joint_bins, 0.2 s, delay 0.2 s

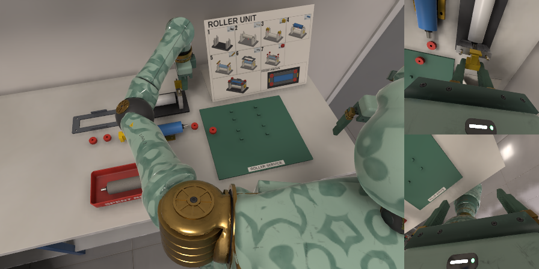R joints 108 49 -87 132 -115 115 -130, 350 -177 1067, 0 0 -100, -9 -100 0, 110. L joints 76 37 -54 67 111 -128 -5, 590 333 969, 0 0 -100, 95 30 0, 27. Torso joints 330. Base. Camera -5 225 1584, 52 3 -85, 7 -100 0

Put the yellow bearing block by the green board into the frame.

128 128 128 128 128 128 128 255 126 128 128 128 125 130 126 41 128 128 128 128
